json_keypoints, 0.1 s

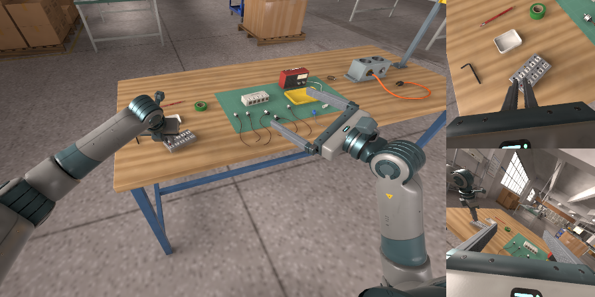R 555 -325 273, 93 36 -7, 36 -85 39, 128. L 767 36 46, 48 -11 -87, -23 -97 0, 14. Camera 134 -21 603, 68 -17 -71, -24 -97 0
{"right": {"points": [443.1, -368.0, 282.0, 528.3, -262.2, 244.2, 581.2, -387.7, 302.3]}, "left": {"points": [708.9, 49.7, 150.0, 763.1, 19.6, 45.8, 771.0, 52.4, 45.9]}}

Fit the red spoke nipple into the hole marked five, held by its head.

{"right": {"points": [443.1, -368.1, 281.9, 528.3, -262.4, 244.1, 581.2, -387.8, 302.3]}, "left": {"points": [709.0, 49.1, 146.9, 763.1, 19.1, 42.7, 771.0, 51.8, 42.8]}}
